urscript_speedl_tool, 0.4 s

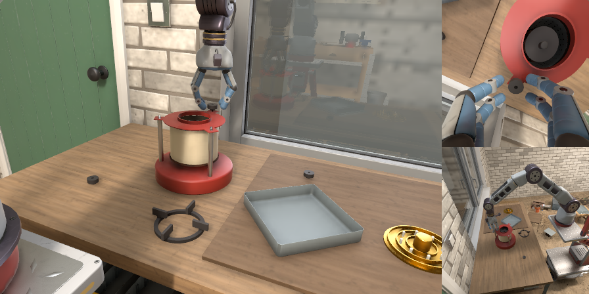R -14 217 822, 0 100 1, -99 0 -14, 36, tips 18 -26 146, 18 26 147, -18 26 147, -18 -26 147. Camera 402, 1 39 92, 100 -4 0

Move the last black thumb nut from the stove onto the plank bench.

speedl(in_tool([-0.026, -0.017, 0.001, 0.00, 0.02, 1.02]), a=5)
rq_move(186)
set_thumb([0.000, 0.003, 0.000])
set_index([0.000, -0.004, 0.000])
set_middle([0.000, -0.007, 0.000])
set_ring([0.000, 0.005, 0.000])
